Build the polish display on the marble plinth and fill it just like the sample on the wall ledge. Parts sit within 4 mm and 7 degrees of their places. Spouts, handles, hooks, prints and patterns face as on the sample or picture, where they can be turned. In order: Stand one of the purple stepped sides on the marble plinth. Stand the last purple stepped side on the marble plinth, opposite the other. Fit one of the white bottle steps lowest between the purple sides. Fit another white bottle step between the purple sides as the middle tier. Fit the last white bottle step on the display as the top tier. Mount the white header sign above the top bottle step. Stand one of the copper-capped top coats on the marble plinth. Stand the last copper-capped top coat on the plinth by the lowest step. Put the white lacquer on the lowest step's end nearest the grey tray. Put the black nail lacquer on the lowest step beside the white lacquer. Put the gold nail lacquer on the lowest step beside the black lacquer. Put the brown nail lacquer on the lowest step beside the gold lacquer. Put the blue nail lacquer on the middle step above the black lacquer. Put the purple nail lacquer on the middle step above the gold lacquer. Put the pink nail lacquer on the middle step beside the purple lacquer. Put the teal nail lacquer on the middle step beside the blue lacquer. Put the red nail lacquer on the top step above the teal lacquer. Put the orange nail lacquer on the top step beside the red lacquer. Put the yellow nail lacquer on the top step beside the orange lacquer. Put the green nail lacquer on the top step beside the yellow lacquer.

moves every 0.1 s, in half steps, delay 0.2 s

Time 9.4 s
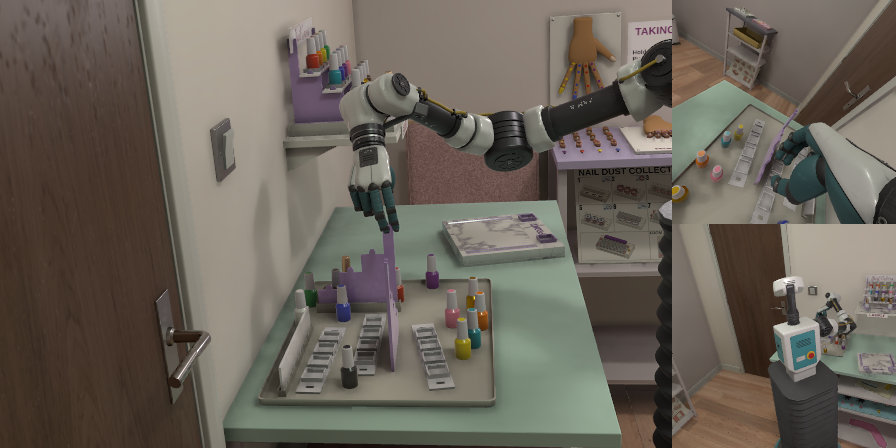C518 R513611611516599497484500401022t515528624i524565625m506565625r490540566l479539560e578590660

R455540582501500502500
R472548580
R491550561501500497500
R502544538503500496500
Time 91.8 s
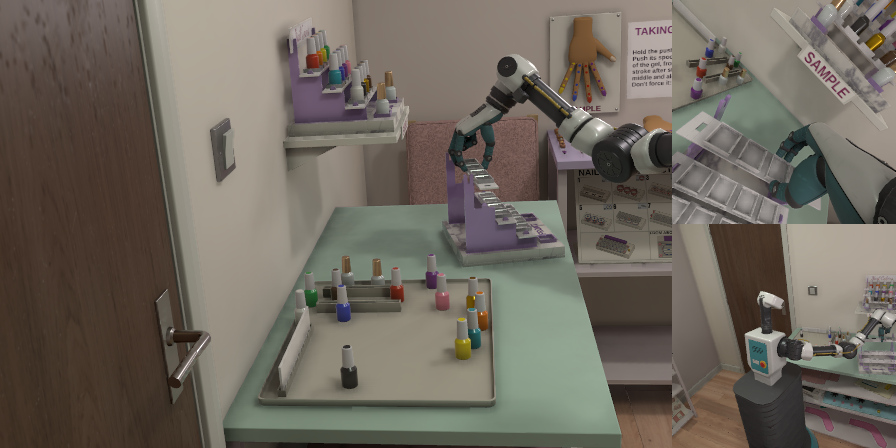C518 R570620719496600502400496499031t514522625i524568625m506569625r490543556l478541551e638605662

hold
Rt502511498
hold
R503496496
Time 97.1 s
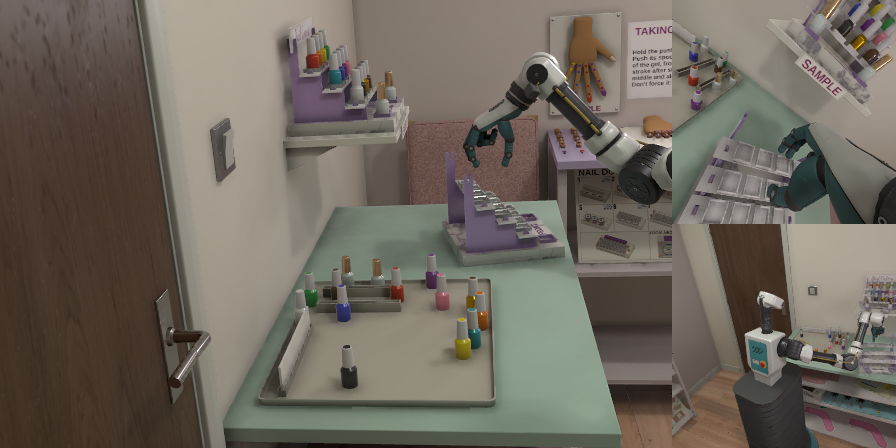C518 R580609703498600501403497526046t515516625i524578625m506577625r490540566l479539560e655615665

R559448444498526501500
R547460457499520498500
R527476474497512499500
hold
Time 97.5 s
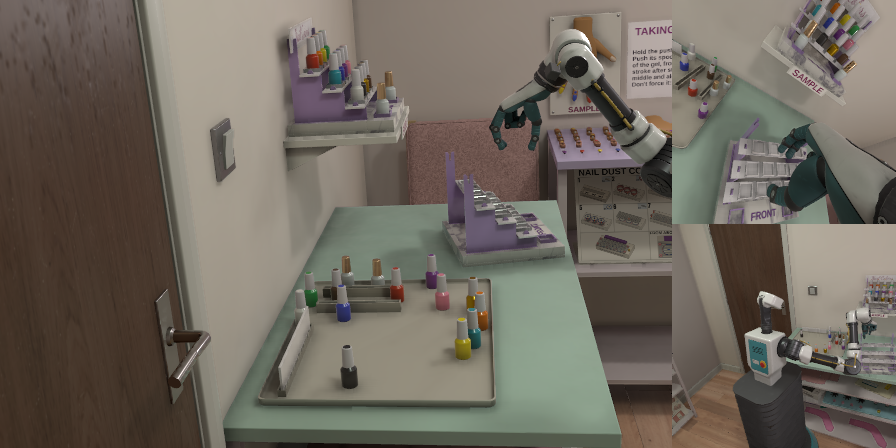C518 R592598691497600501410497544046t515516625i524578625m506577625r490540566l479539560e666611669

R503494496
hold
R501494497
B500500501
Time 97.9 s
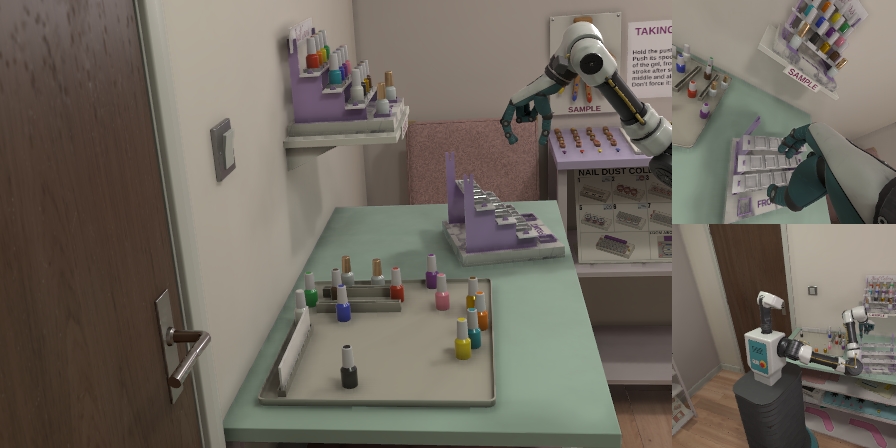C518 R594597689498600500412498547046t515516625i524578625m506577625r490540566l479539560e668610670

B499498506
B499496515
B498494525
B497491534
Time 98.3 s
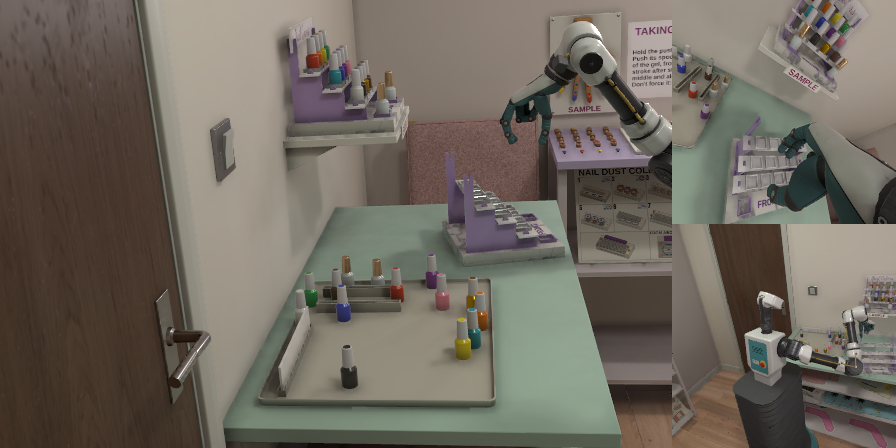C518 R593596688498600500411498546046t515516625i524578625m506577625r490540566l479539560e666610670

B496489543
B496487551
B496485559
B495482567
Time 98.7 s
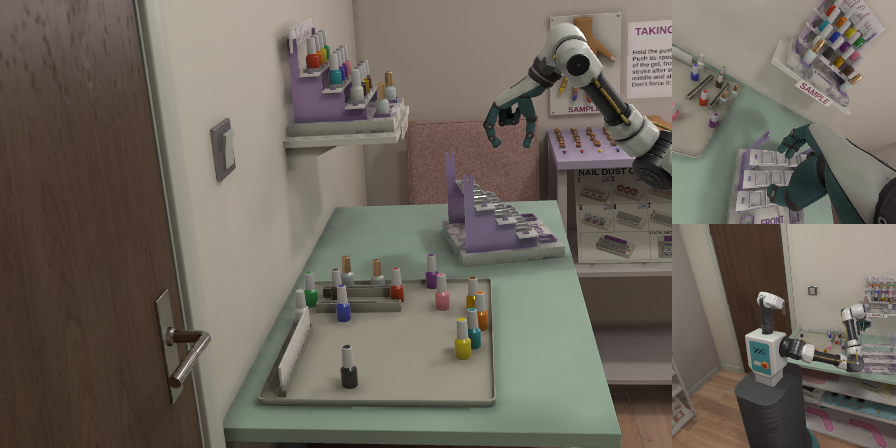C518 R581597682497600500407498537046t515516625i524578625m506577625r490540566l479539560e655610672

B495481572
B495480577
B495479581
B494478584
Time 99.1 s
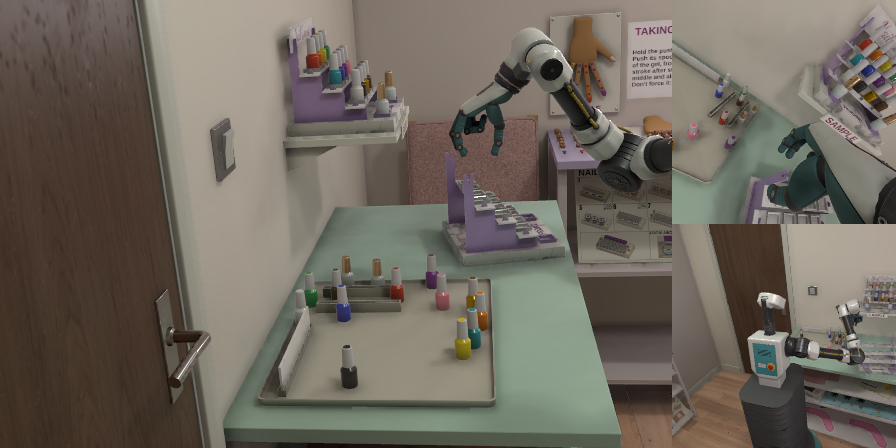C518 R560597668498600499402498518046t515516625i524578625m506577625r490540566l479539560e633610673

B494478584
B494478585
B494478585
B494478584
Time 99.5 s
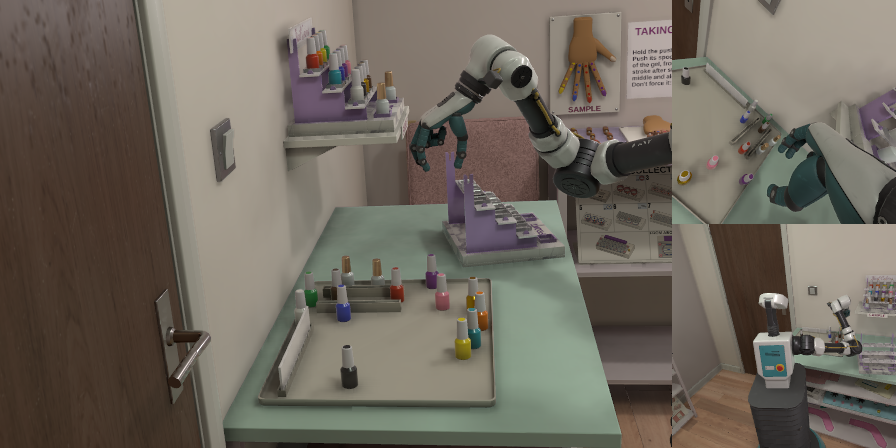C518 R537597643498600499400498491046t515516625i524578625m506577625r490540566l479539560e609610667

B495479579
B495480576
B495482570
B495483565
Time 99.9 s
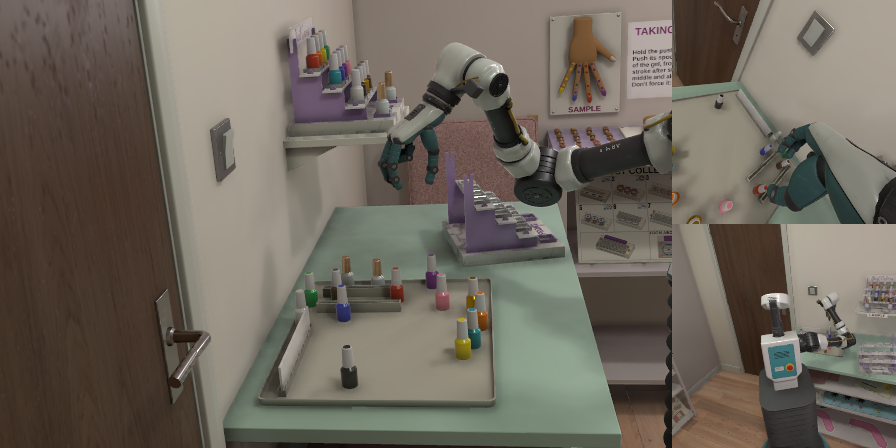C518 R525597620498600498404498470046t515516625i524578625m506577625r490540566l479539560e588610657

B496485557
B497487549
B497490541
B497492532
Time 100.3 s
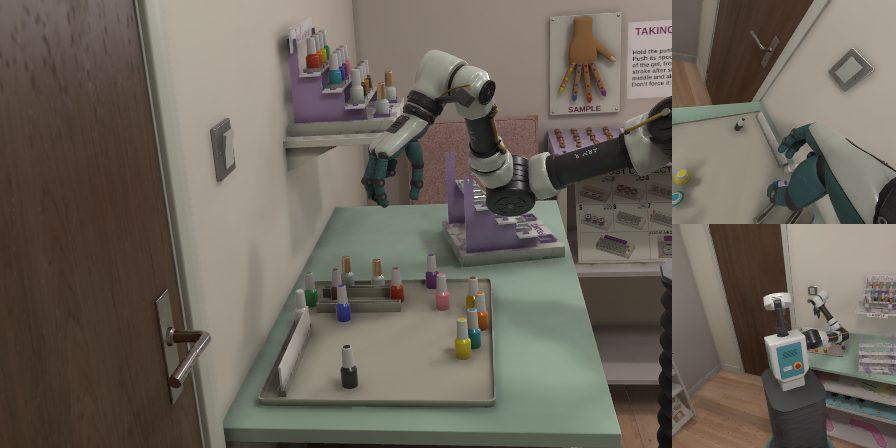C518 R518596597498600498411498454046t515516625i524578625m506577625r490540566l479539560e574610646

B498495523
B499497512
hold
hold
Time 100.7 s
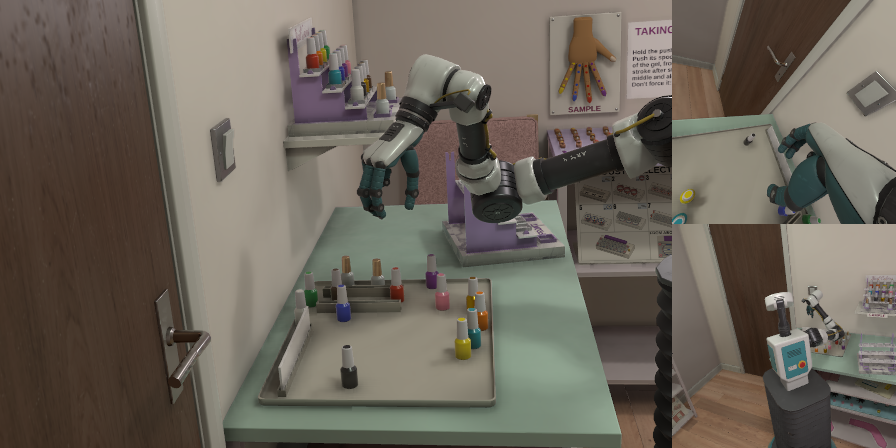C518 R516597587499600498416498446046t515516625i524578625m506577625r490540566l479539560e568610641

hold
R480506504500506500500
R455518508500514500500
R427536511500520500500
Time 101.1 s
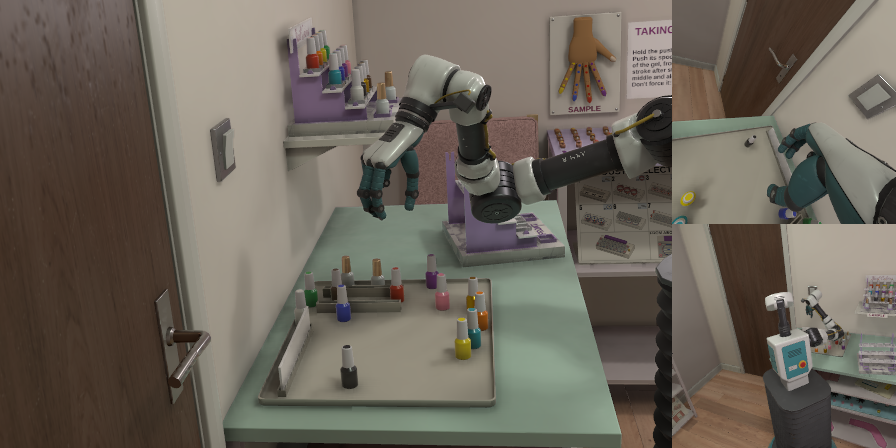C518 R516597586498600498416498446046t515516625i524578625m506577625r490540566l479539560e568610641

R413548512500526500500
R409560507503532501500
R411568502503534501500
R415574493503538501500
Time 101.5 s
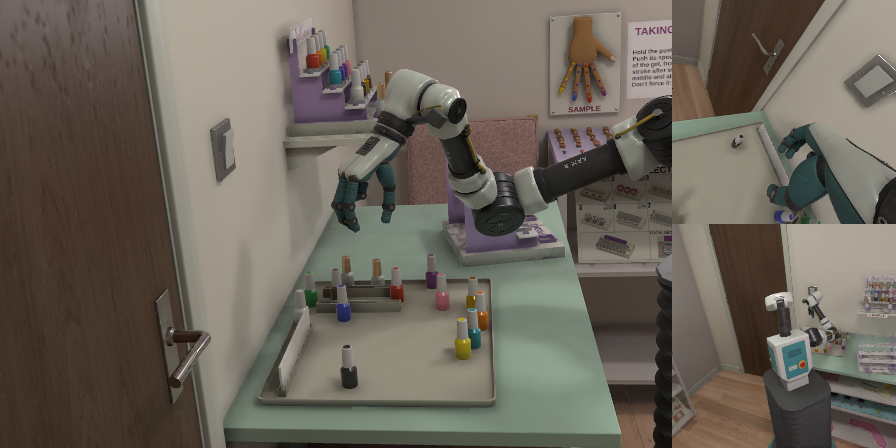C518 R498606589499600498407499462046t515516625i524578625m506577625r490540566l479539560e567616629

R417578487501540502500
R421582483501542502500
R427584482503542501500
R439586487503540501500
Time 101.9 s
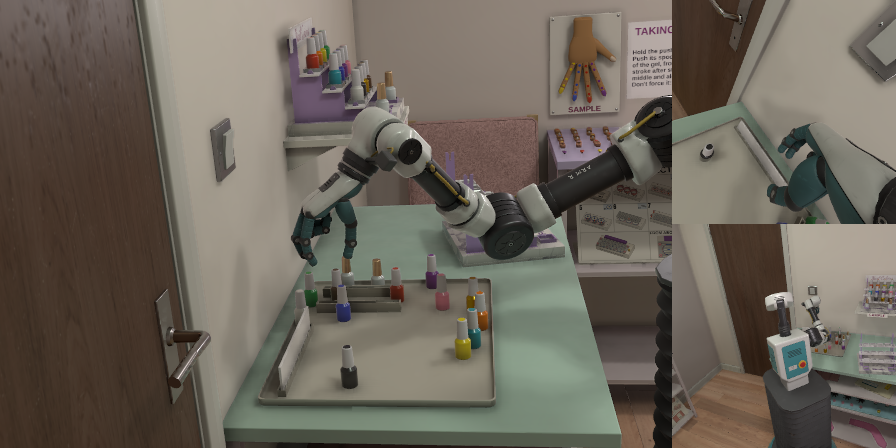C518 R483620587500600499401499484046t515516625i524578625m506577625r490540566l479539560e568620612

R451586489501536502500
R466574495501528502500
R480554497501520502500
R490530498
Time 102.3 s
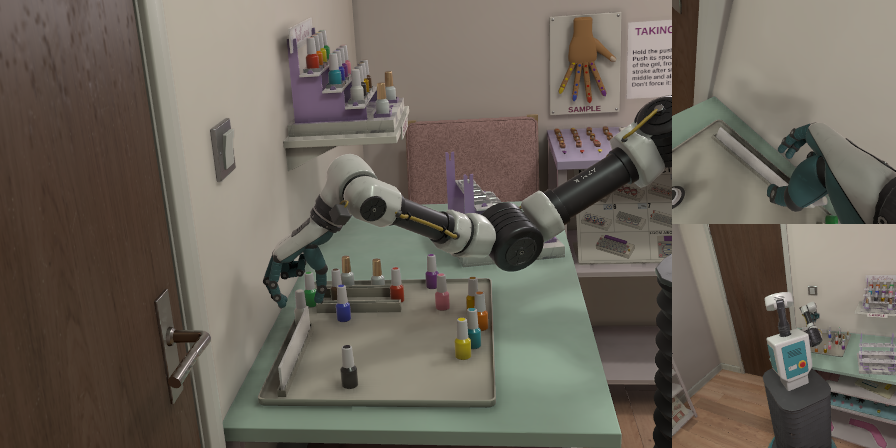C518 R472638585501600500400501509046t515516625i524578625m506577625r490540566l479539560e568619601

R499514498
R503504501
hold
hold
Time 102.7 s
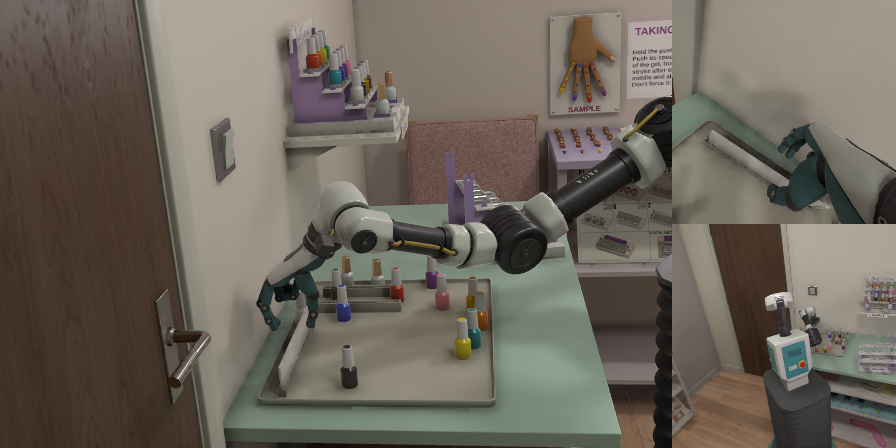C518 R469644584500600500401500515046t515516625i524578625m506577625r490540566l479539560e569620600

hold
R504512503t500512500i500488500m500488500
R505530504
R505542504t500505500i500495500m500496500
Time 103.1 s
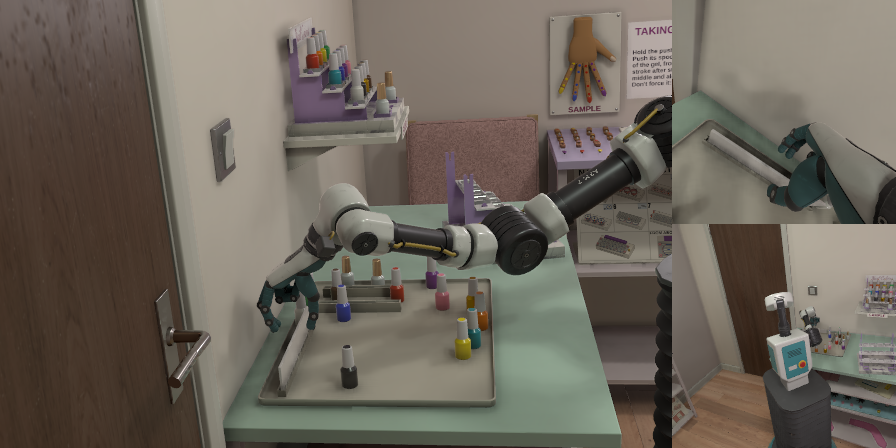C518 R469645585500600500401500515041t515519625i524575626m506574625r490540566l479539560e569620600

R504536503t500506498i499497499m500498499r500500499l500500499
R504522500t500503500i500497500m500497500r500500501l500499500
Rt500503500i500497500m500497500r500500499
Rt500506499i499497499m500497499r500501498l500500498
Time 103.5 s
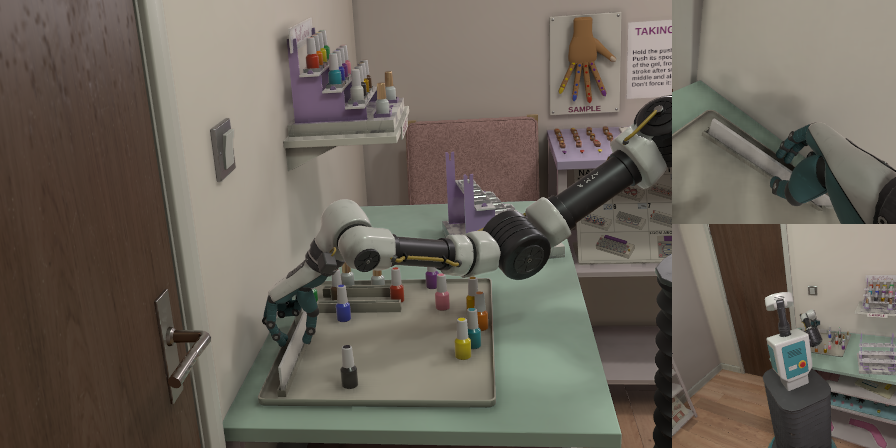C518 R469653585500600500401500515022t515529624i524566625m506566625r490540566l479539559e570623601

Rt500501500i500499500m500499500r500500501l500501500
Rt500504499i500498500m500497500r500500499l500500499
Rt500502501i500497501m500496501r500500501l500500501
Ri500496500m500496500r500500501
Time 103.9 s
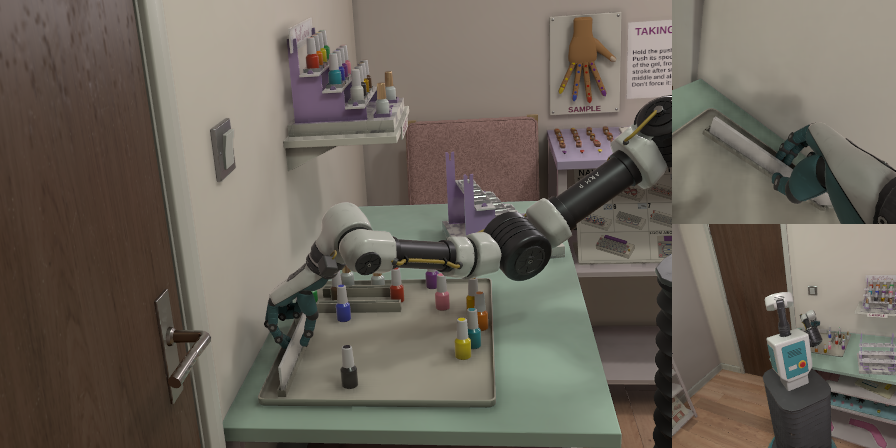C518 R470653585500600500401500515017t515532624i524564625m506564625r490540565l478539559e570623601

Rt500502500i500495500m500495500
Rt500504500i500495500m500495500
Rt500505500i500495500m500495500
Ri500495500m500495500
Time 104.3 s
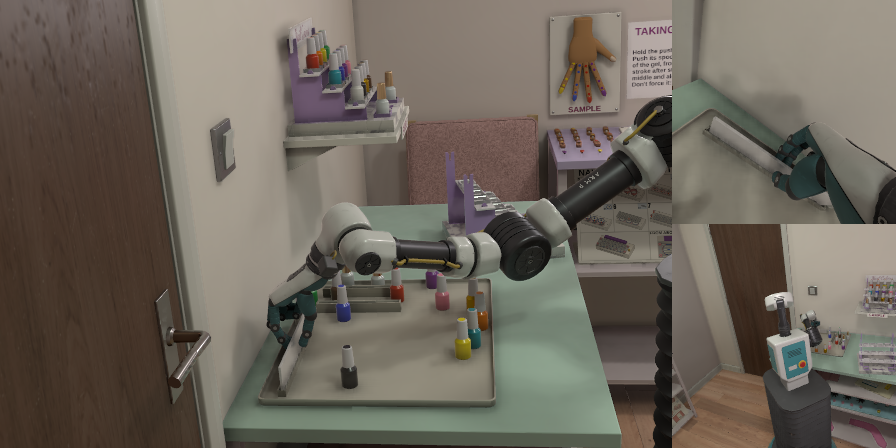C518 R470653585500600500401500515006t515536624i524557626m506557625r490540566l478539559e570623601

Rt500504500i500495500m500495500
Rt500502499i500499499m500499499
Rt500508497i499498498m500498498r500500498l501500499
Rt501514495i499496498m499496497r500500497l501500497
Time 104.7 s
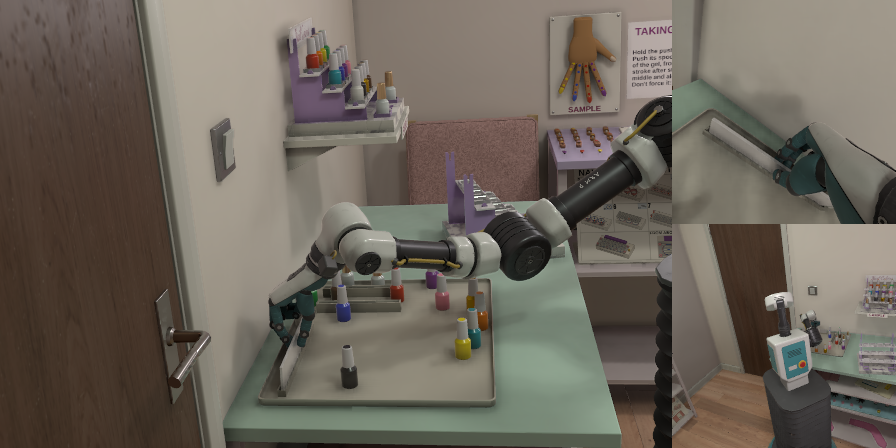C518 R470653585500600500401500515001t515537625i524554626m507554626r490540566l478539559e570623601

Rt501514495i499494498m499494497r500500497
Rr500500497l501500497
Ri498493498m500493497r500500497
Rr500500497l500500498
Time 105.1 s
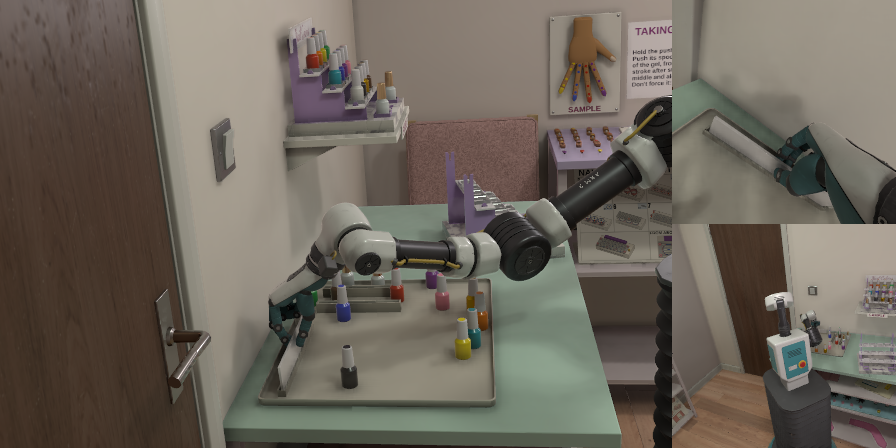C518 R469653585500600500401500515000t515540624i524554625m506554625r490540563l479539556e570623601

Rr500500497l500500498
R503492501
R503476501r500501497l500501498
R504454500
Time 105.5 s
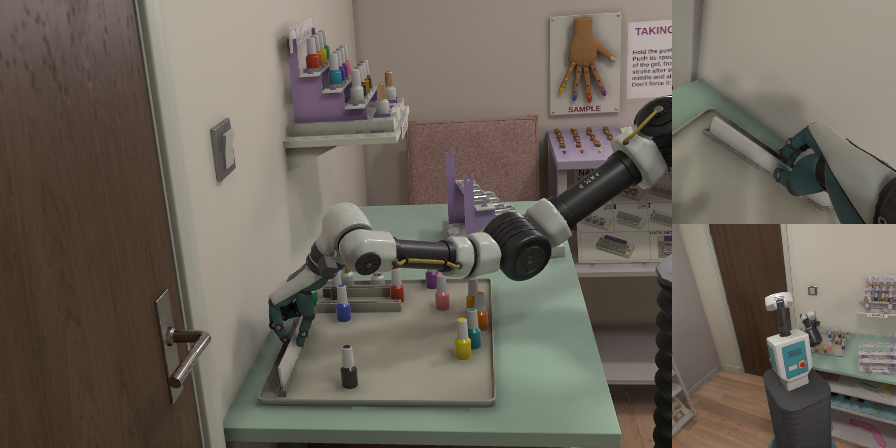C518 R469653585500600500401500515000t515539624i523554626m507554625r490540559l479539554e570623601

R514434497498488501500
R526424498498476501500r499501499l500501499
R534428500501464502500
R536436499501460502500
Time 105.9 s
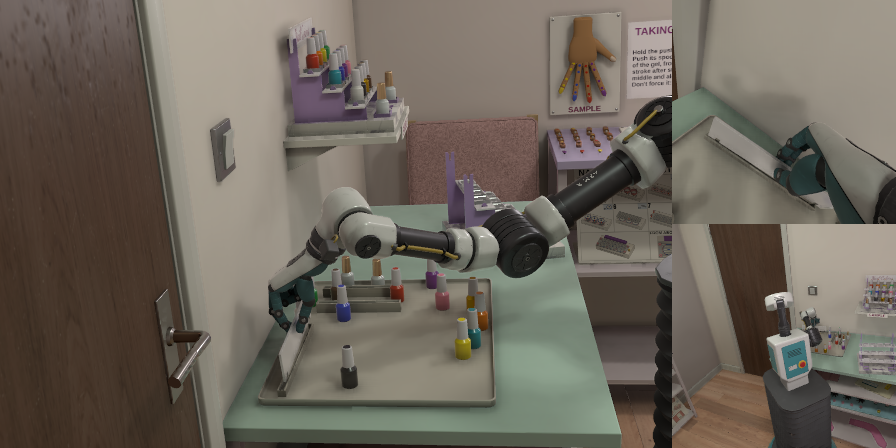C518 R471643585499600499400500508000t515539624i523554626m507554625r490541557l478541552e569622603

R536448499501458502500r500501499l500501499
R533456503498458501500
R532468506498456501500
R531474506500456500500
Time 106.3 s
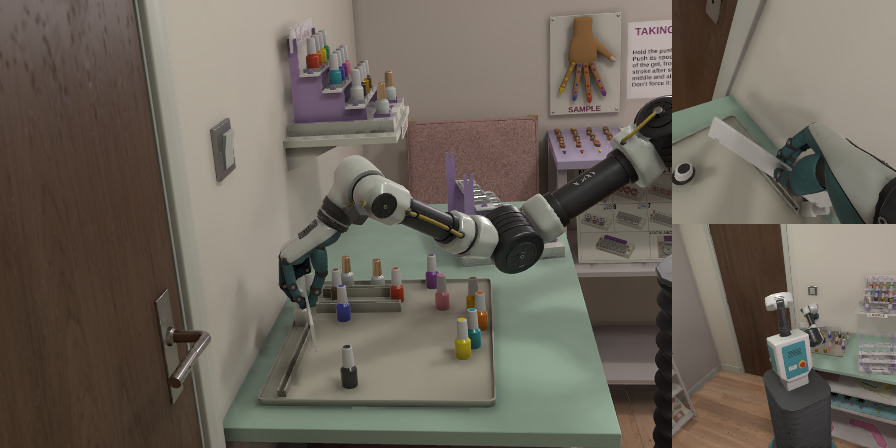C518 R478633585498600500402498480000t515539624i523554626m507554625r490542556l478542551e569623612

R529482507500458500500
R526486507498458501500
R527490508498458501500
R527494508498458501500
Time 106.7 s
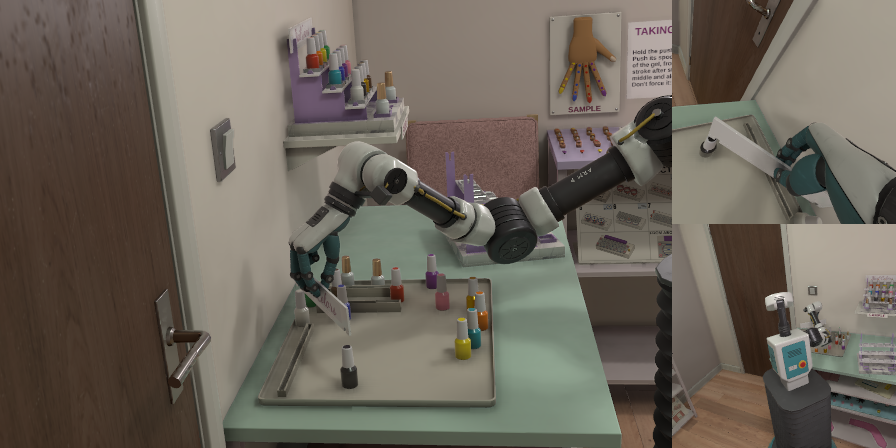C518 R483629586498600499412498453000t515539624i523554626m507554625r490542556l478542551e569622623

R526496511500458500500
R526500511500458500500
R525500509498456501500
R525502509498456501500
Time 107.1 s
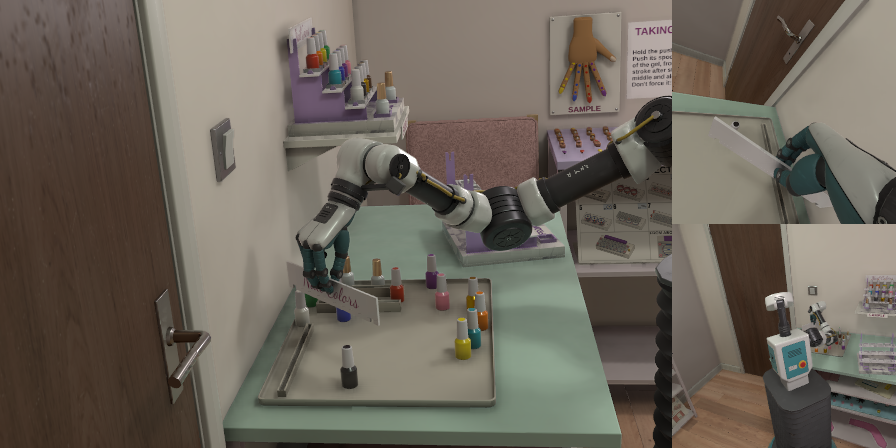C518 R488629589498600498432497427000t515539624i523554626m507554625r490542556l478542551e570619633

R524500512498458501500
R526502511500458500500
R526504511500458500500
R528506510498458501500
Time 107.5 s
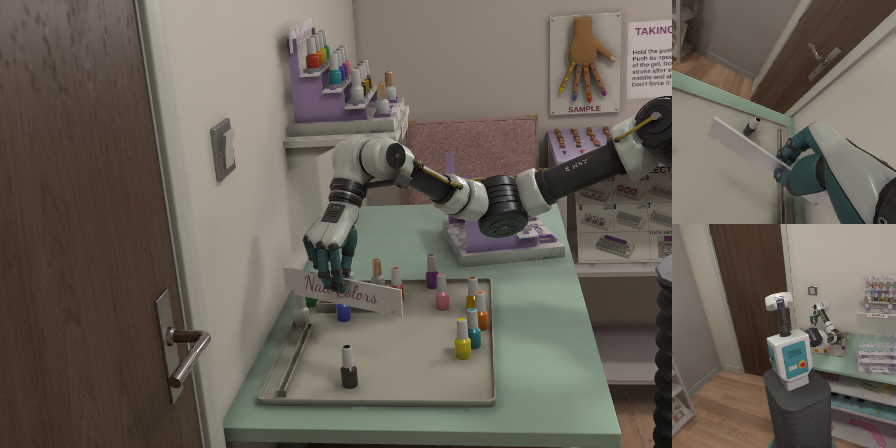C518 R492630590498600497453496412000t515539624i523554626m507554625r490542556l478542551e570616640

R530508514498458501500
R533512515500458500500
R533514516499456498500
R536520517499458498500
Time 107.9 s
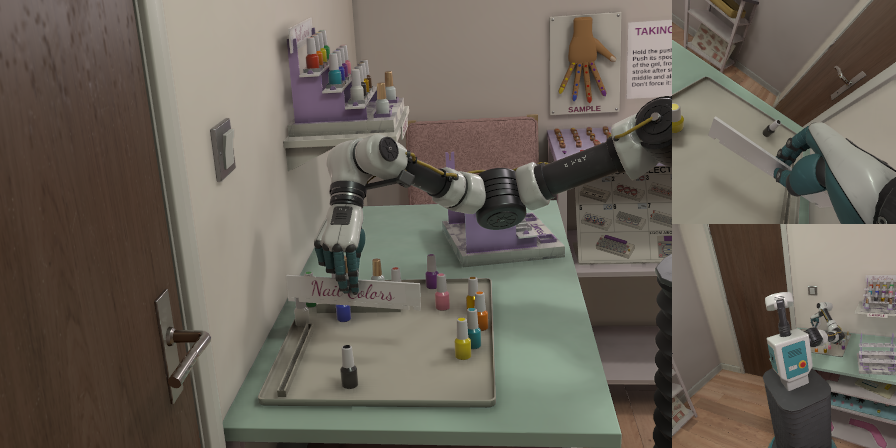C518 R497633593498600496480496402000t515539624i523554626m507554625r490542556l478542551e571613643

R541526521499458498500
R545532526500458500500
R549540528500456500500
R550546530499458498500
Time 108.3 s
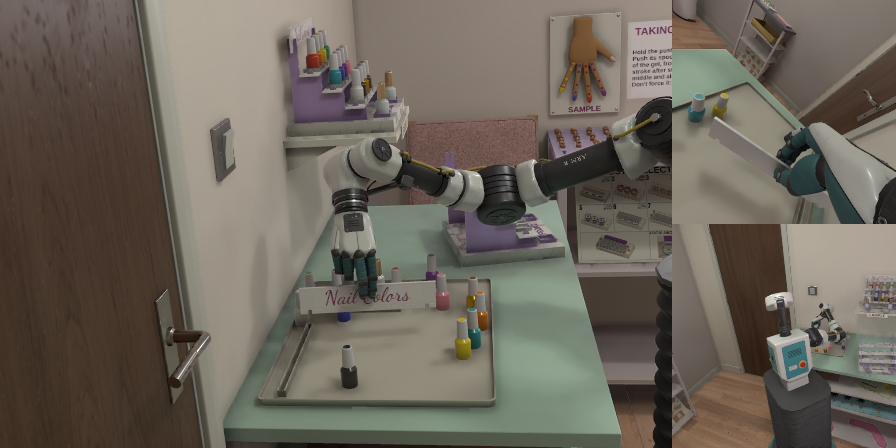C518 R505639597500600495509495401000t515539624i523554626m507554625r490542556l478542551e572613646

R544548524499466498500
R532544517499478498500
R518530509500488500500
R508516503
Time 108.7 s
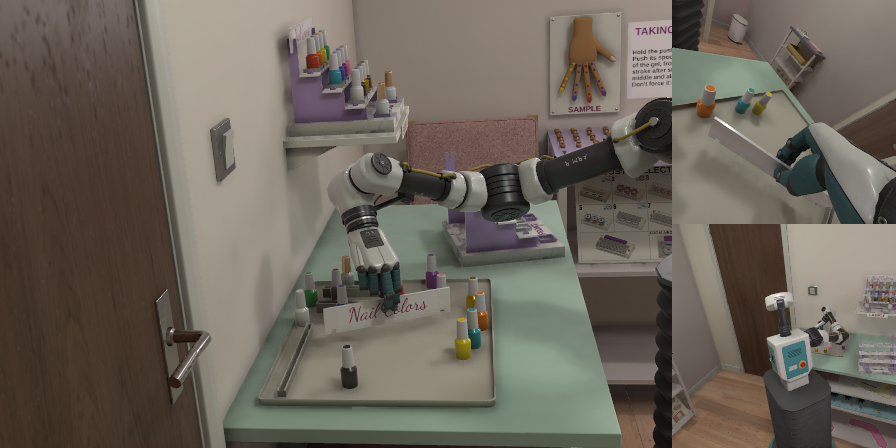C518 R512648602502600495532495405000t515539624i523554626m507554625r490542556l478542551e575614651

hold
R503498501
hold
hold
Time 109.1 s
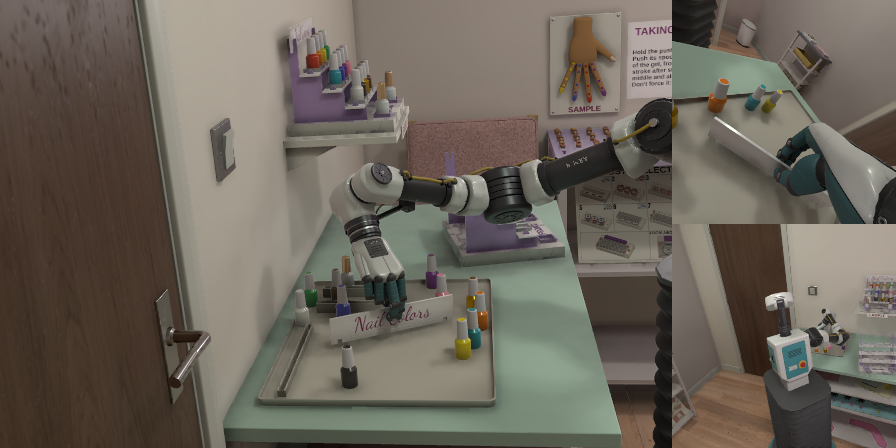C518 R513651602502600495534495406000t515539624i523554626m507554625r490542556l478542551e575615651

hold
R504498498t502512496i499493497r500501500
R504502498498500496500
R502504499
R502504499
R502502499
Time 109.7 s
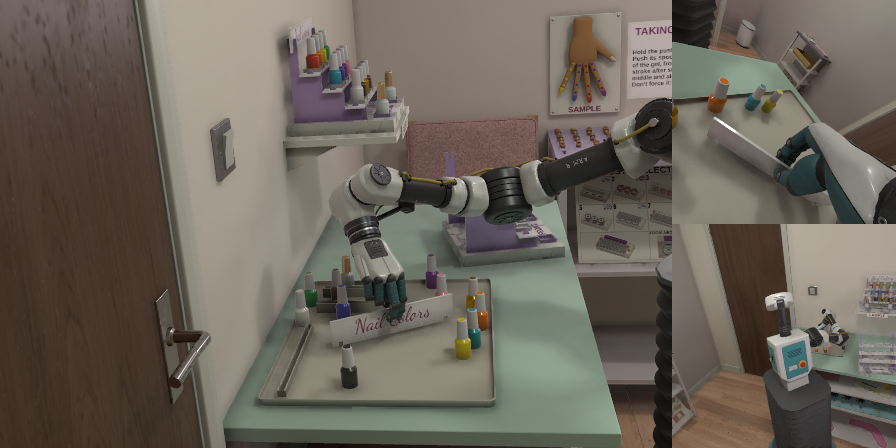C518 R513652602504600494534493406000t516539624i524553625m507554625r490543556l478542551e575615649

R504502500
hold
R503498501
hold
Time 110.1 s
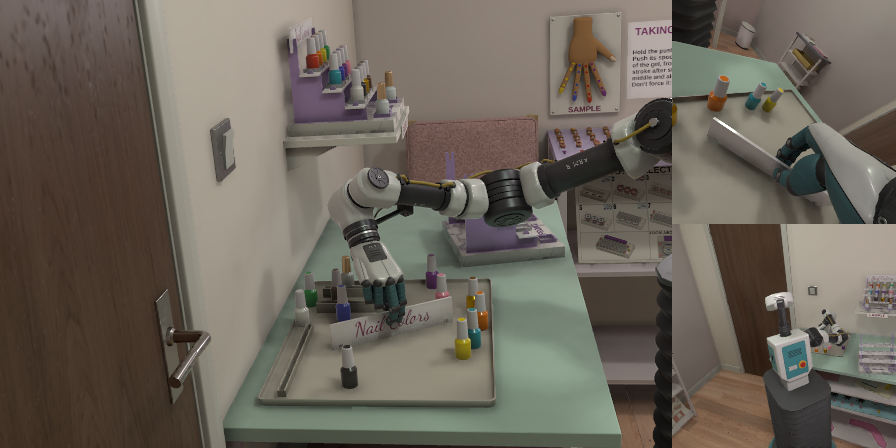C518 R513653602504600494534493406000t516539624i524553625m507554625r490543556l478542551e575616649

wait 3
Rt501506498i499497499m499497498
Rt501500500i500499500m500499500
Rt500498500i500502500m500502500
Rt500496500i500504500m500504500
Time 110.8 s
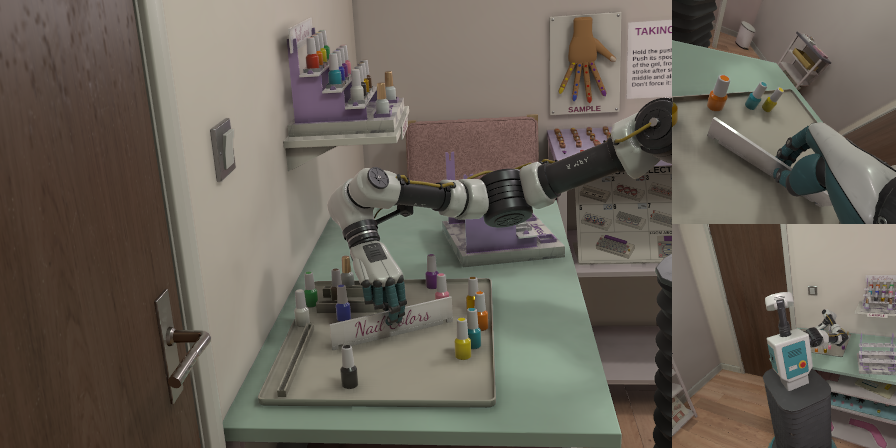C518 R513653602504600494534493406001t516538624i524554625m507554625r490543556l478542551e575616649

Rt500491500i501511500m500511500r500499502l500499501
Ri500509500m500509500r500500504l501497503
Rt499495500r500499503l500499504
R504496500r500498506l500499503
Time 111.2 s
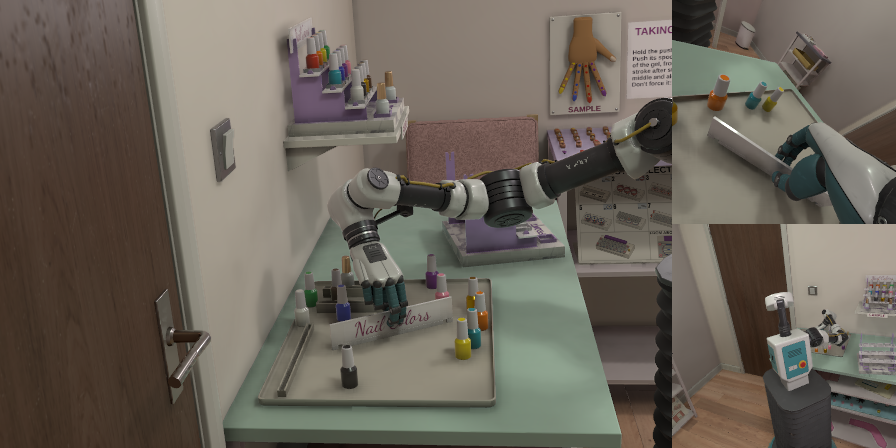C518 R513653602504600494534493406018t516530624i524563625m507563625r490542558l478541552e575616649

R504486500l501499505
R504468498r500501503
R494450494500508500500r500500502l501500504
R484440483500520500500r500500502l500500502
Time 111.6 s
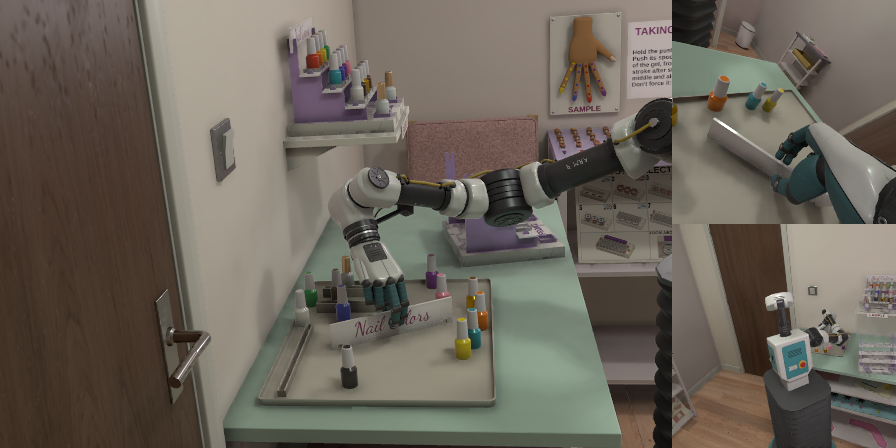C518 R513651602504600494534493406021t515529624i524565625m507565625r490541564l479539558e575615649

R473440474500530500500
R467446468500538500500r500499501
R466454466500542500500
R466458466500542500500
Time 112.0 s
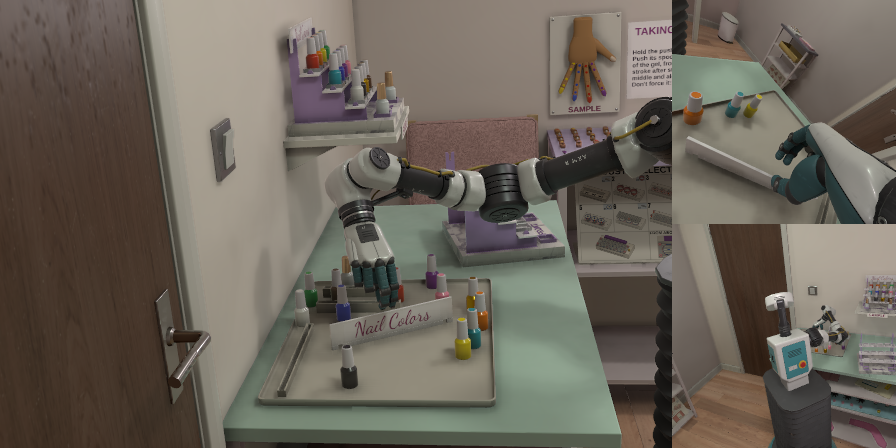C518 R508641598503600494517493402021t515529624i524565625m507565625r490541566l479539560e572613647

R467460468500542500500
R469466467500542500500
R471472466499542503500
R473476467499542503500
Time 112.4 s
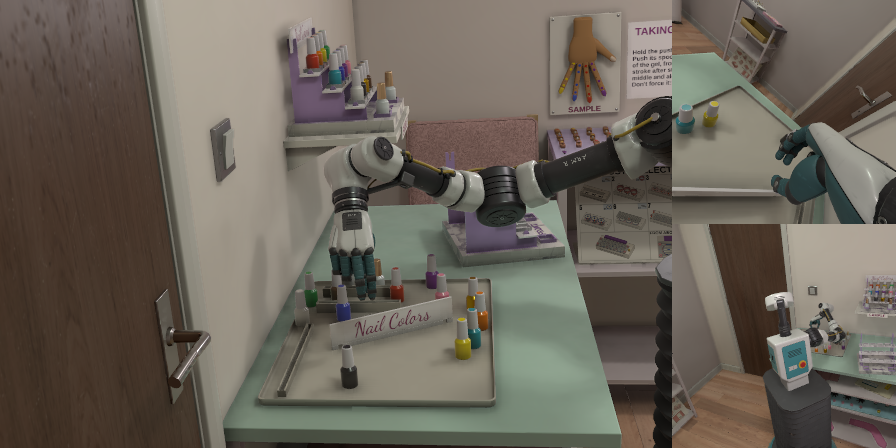C518 R501634591502600493488494401021t515529624i524565625m507565625r490540566l479539560e571614643

R473478467501542502500
R476478467500542500500
R477480465500542500500
R480482466501542502500
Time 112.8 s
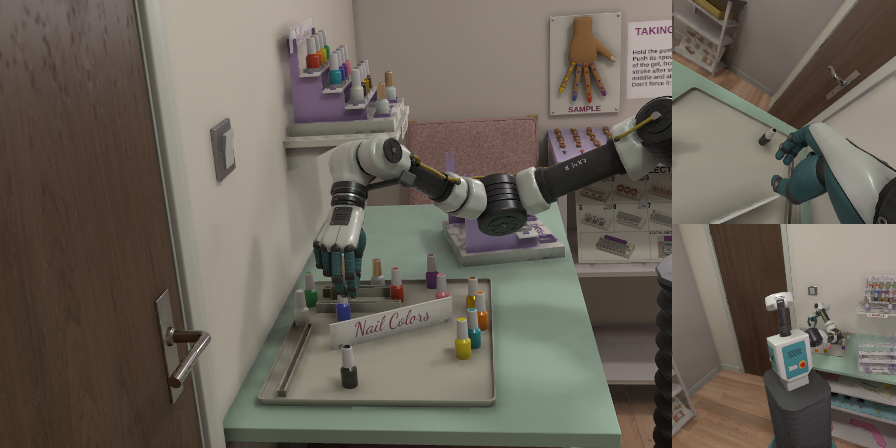C518 R495630584500600493460494408021t515529624i524565625m507565625r490540566l479539560e570617637

R483482464501542502500
R485482463501542502500
R487482462500542500500
R488484461500542500500
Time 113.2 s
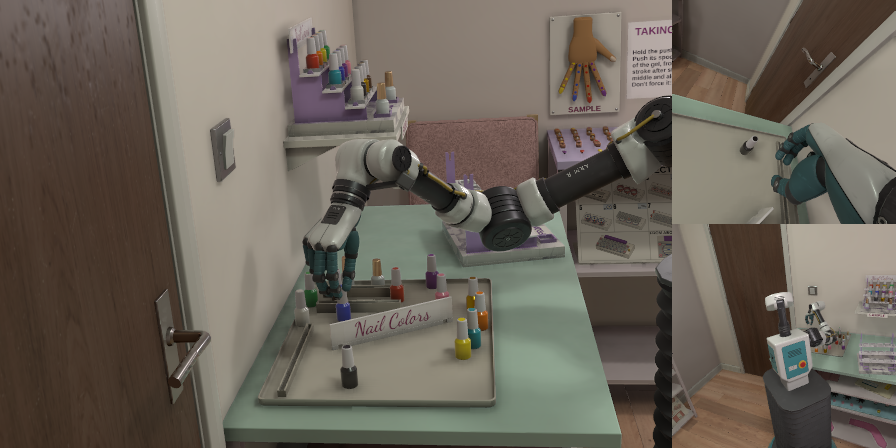C518 R490627578498600494436493424021t515529624i524565625m507565625r490540566l479539560e569621626

R494486463500542500500
R500488462501542502500
R505490461501542502500
R510494463501542502500
